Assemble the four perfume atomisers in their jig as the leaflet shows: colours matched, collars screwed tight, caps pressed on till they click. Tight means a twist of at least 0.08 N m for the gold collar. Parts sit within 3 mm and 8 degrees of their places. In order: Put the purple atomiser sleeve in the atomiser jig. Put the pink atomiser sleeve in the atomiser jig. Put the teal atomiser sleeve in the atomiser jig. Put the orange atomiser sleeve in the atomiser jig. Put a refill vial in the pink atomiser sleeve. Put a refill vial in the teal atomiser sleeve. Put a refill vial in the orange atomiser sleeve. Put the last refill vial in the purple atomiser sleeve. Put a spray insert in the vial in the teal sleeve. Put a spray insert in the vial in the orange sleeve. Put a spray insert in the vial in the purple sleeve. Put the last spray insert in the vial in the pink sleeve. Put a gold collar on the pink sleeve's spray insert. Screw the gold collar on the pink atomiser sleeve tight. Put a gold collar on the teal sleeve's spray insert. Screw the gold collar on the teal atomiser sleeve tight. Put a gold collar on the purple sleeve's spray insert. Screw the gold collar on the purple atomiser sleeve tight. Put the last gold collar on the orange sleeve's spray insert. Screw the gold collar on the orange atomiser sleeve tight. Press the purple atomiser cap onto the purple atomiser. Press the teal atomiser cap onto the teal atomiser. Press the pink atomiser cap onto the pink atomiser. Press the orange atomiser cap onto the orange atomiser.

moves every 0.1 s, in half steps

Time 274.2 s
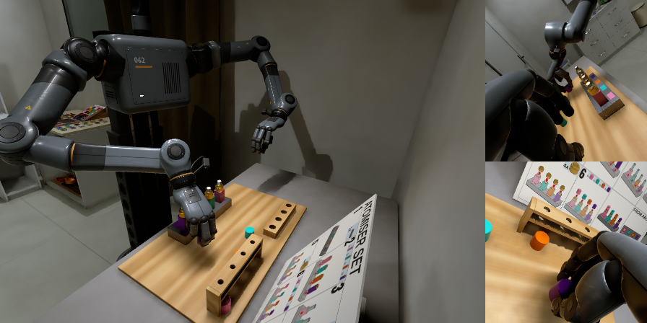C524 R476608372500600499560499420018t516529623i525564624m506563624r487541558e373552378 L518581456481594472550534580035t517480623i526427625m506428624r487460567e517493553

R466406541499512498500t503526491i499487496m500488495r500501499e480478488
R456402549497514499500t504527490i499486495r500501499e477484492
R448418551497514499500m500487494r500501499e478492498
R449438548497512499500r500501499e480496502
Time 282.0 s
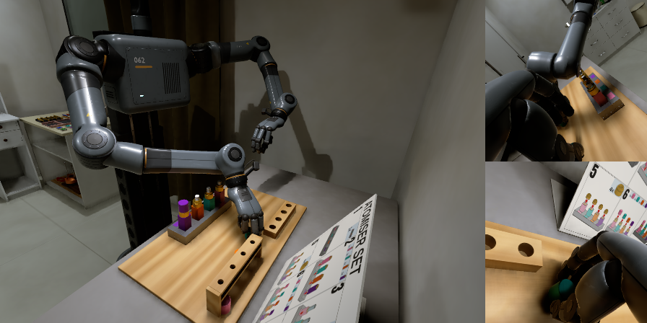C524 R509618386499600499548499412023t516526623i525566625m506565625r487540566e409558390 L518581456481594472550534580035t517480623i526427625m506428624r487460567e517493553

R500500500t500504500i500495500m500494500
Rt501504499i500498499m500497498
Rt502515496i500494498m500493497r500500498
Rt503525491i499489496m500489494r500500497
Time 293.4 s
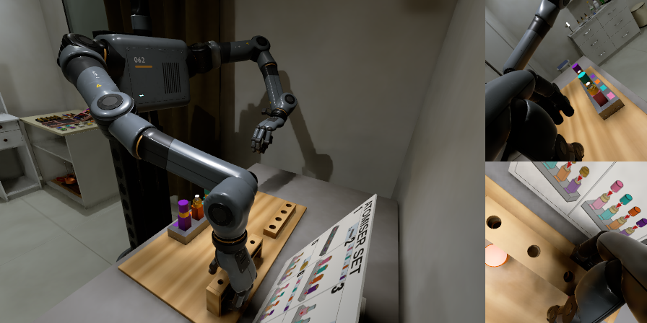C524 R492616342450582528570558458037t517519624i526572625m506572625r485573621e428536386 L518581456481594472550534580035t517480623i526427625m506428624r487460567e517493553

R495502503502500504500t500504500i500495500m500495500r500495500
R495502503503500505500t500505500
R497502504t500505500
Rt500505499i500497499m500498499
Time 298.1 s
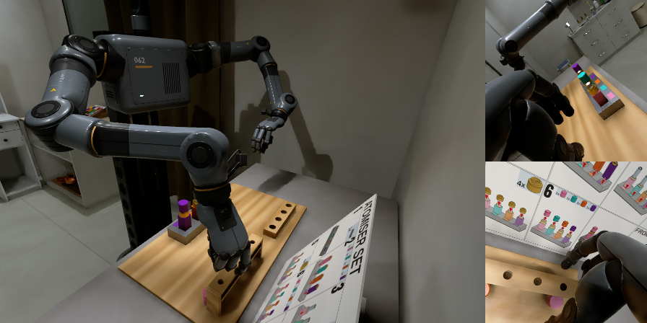C524 R492595339481595526554533422045t517503624i527587625m506544575r487540567e403539373 L518581456481594472550534580035t517480623i526427625m506428624r487460567e517493553

R470512498483580477500t500510500i499489500
R470518498483582477500t500510500i499488500e452538512
R470522500481584478500t500509500i499495500e467538518
R470526500482582480500t500508500i500495500
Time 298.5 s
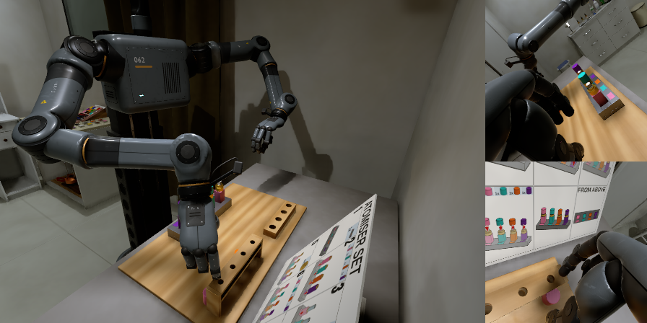C524 R487598339512598514501514401028t517515624i526575625m506544575r487540567e392548375 L518581456481594472550534580035t517480623i526427625m506428624r487460567e517493553

R473530501481582478500t500498500i500496500r500500499
R476536502482578480500t501506499i499487498m500500498r500500498
R479544503485572481500t500502500i500500499m500501500r500500499
R488544502488554486500t500502500i500501500m500500501
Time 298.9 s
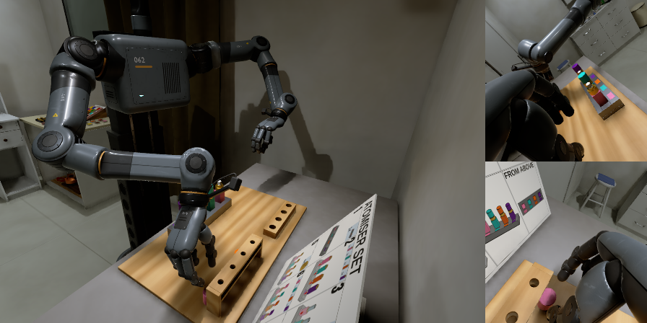C524 R482606338529595490449507414021t517518624i526569624m506544574r487540566e392558383 L518581456481594472550534580035t517480623i526427625m506428624r487460567e517493553

R496540500492532493500t500501500i501506501m500500501r500500501e518514517
R497524499495516496500
R500508500
hold
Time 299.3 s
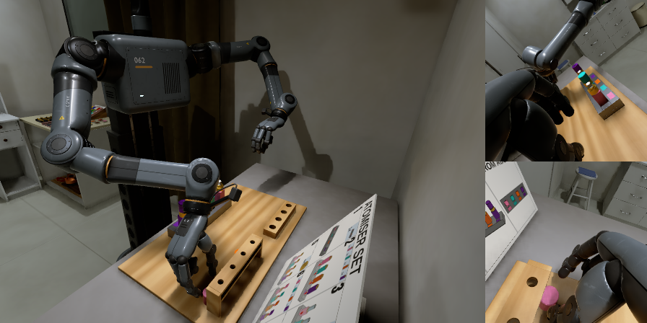C524 R482610338531594484441505420022t517519624i526572625m506544575r487540567e395560386 L518581456481594472550534580035t517480623i526427625m506428624r487460567e517493553

hold
R504516498
R509532495
R511538494
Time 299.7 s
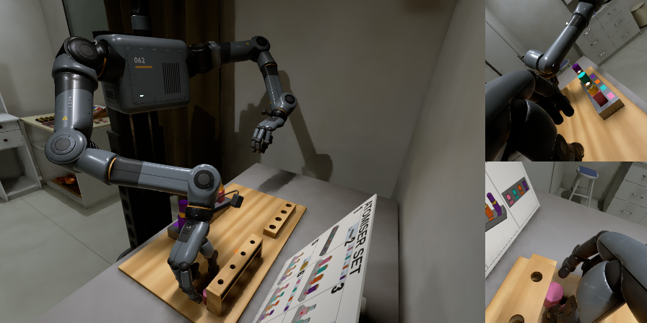C524 R483615337530594484441505419022t517519624i526572625m506544575r487540567e396560386 L518581456481594472550534580035t517480623i526427625m506428624r487460567e517493553

R511532494t500503500i500497500
R505520497t500506500i500495500
Ri500495500
R500500500t500505500
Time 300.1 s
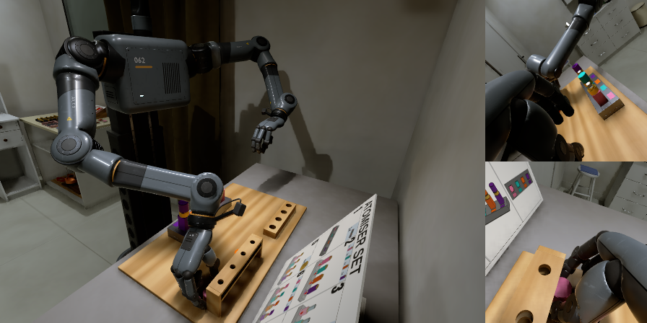C524 R485618336530594484441505419015t517525624i525568625m506544575r487540567e399561388 L518581456481594472550534580035t517480623i526427625m506428624r487460567e517493553

Rt499504500i500501500
Rt499504500
Rt500504500i500501500
Rt500502500
Rt501509497i499489497m500500499r500500499
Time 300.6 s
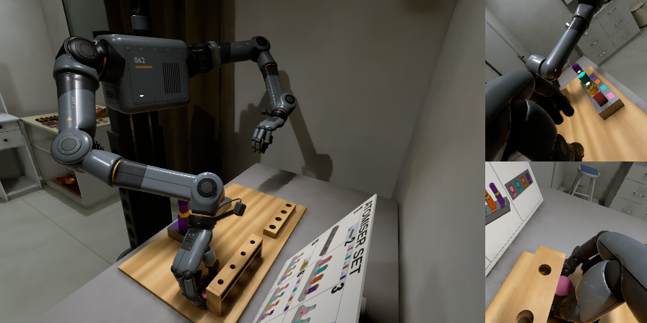C524 R485618336530594484441505419012t517528624i526570625m506544575r487540567e399560388 L518581457481594472550534580035t517480623i526427625m506428624r487460567e517493553

Rt502518494i498479493m500500497r500500497
Rt502515495i499483495
Rt502510497i499488497m500500497r500500497
Rm500500497r500500497
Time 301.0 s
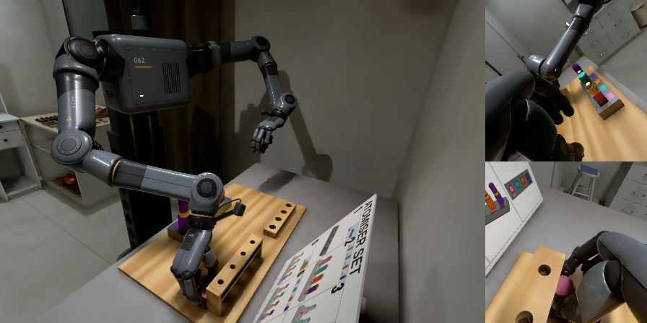C524 R484618336530594484441505419009t515530623i525567624m506544572r487540564e399560388 L518581456481594472550534580035t517480623i526427625m506428624r487460567e517493553

Rm500500497r500500497
R496500502m500500497r500500497
R481498511
R465494519501498502500m500500497r500501497
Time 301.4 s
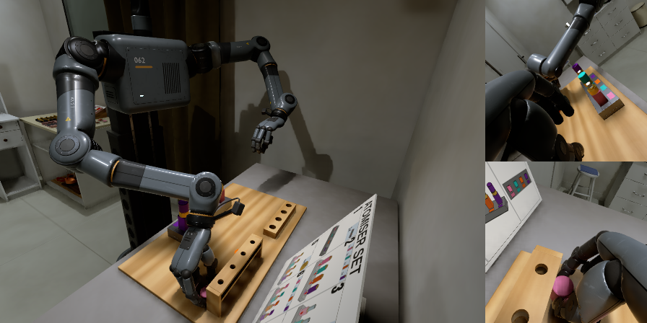C524 R484618337530594484441505419009t515530623i525567625m506544569r487540560e397561388 L518581456481594472550534580035t517480623i526427625m506428624r487460567e517493553

R466490525501492502500
R474484532500482500500t503513497i499487496m500500497r500501498e450500491
R488472550500464500500t503511498i499489497m500500497r500501499e442492486
R499462569500448500500t504513497i499487496r500501499e436488482
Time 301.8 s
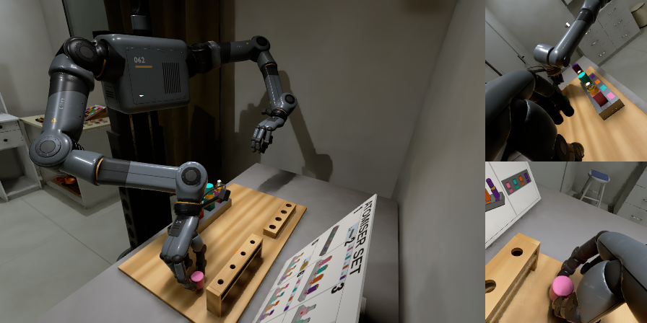C524 R478614346532594489454505411009t516530623i525567625m506544565r487541558e385561386 L518581456481594472550534580035t517480623i526427625m506428624r487460567e517493553

R503452585500434500500t504515495i499485495m500501498r500501499e432480480
R504446596502424499500t504518494i499482494r500501499e433472477
R506444599503418501500t503521493i498479493e441464475
R507446601501418502500t504523492i498477491e453460473
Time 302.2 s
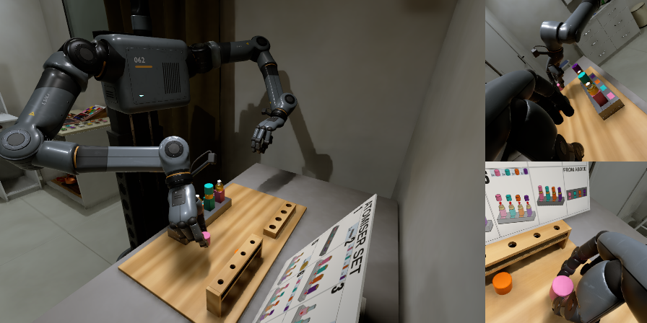C524 R479603366532594508507506400009t516530623i525566624m506545563r486543556e371556381 L518581457481594472550534580035t517480623i526427625m506428624r487460567e517493553

R510446602500416500500t505526490i498474489e464454472
R511450603502416499500e478452471
R513450604502414499500i498475490
R513452607503414501500
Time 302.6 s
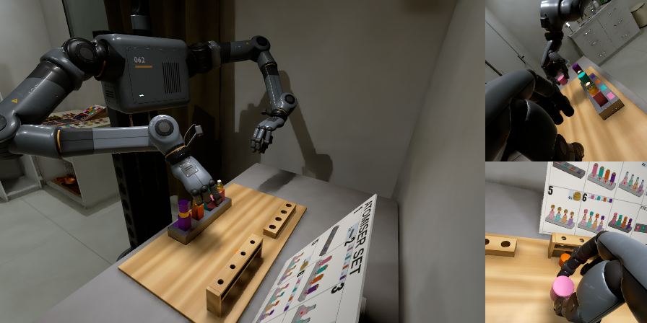C524 R480594387523595524558506419008t514531623i525566624m506545563r486543556e366546375 L518581456481594472550534580035t517480623i526427625m506428624r487460567e517493553

R512458605503414501500
R513466604502416499500
R514480593502426499500
R511494578502436499500
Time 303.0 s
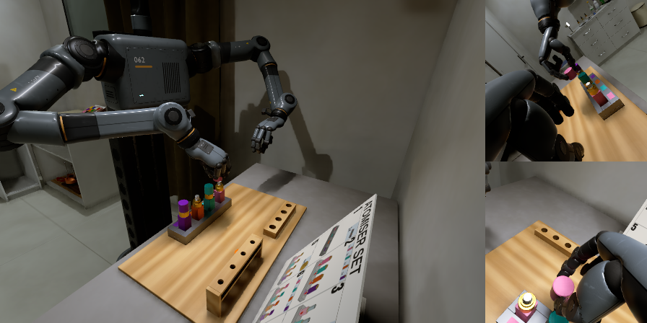C524 R482586412501594533597507475008t514531623i525566624m506545563r486543556e373539370 L518581456481594472550534580035t517480623i526427625m506428624r487460567e517493553

R508512553502456499500
R506522528500476500500
R504518511501490502500t508522492i498477491
R501506502t507515496i499484495
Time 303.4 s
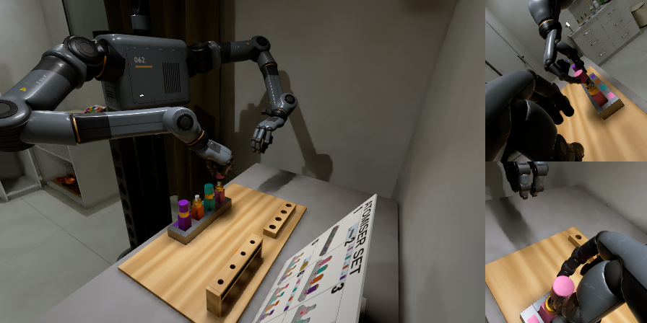C524 R483589420494594533600508497008t514531623i525566624m506545563r486543556e379539370 L518581456481594472550534580035t517480623i526427625m506428624r487460567e517493553

Rt506510498i499489497
hold
R500502500t503512497
R497512499502500499500
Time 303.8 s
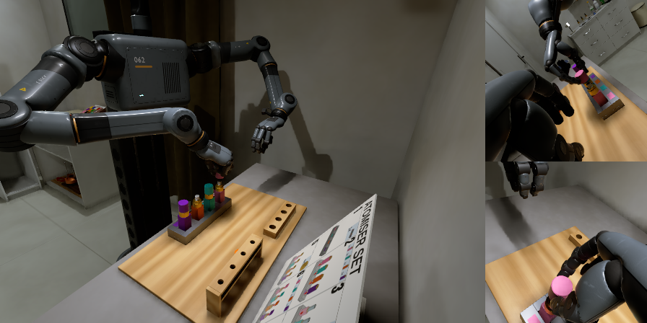C524 R483589420493594533600508498010t518529624i525566625m506545563r486543556e379539370 L518581456481594472550534580035t517480623i526427625m506428624r487460567e517493553

R496524500
R497532499501500497500
R500532500
R500526500e499506503
